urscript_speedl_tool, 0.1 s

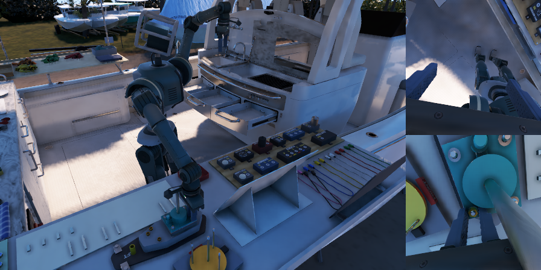R -44 776 712, 0 100 0, -50 0 87, 18. L 115 330 1574, 0 100 0, -31 0 -95, 110. Base. Camera 865, 0 51 86, 100 0 0

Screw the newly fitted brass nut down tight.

speedl(in_tool([0.000, 0.000, 0.000, 0.00, 0.00, -0.18]), a=5) # right
rq_move(212) # right
speedl(in_tool([0.000, 0.000, 0.000, 0.00, 0.00, 0.00]), a=5) # left
rq_move(0) # left
set_base([0.000, 0.000, 0.00])
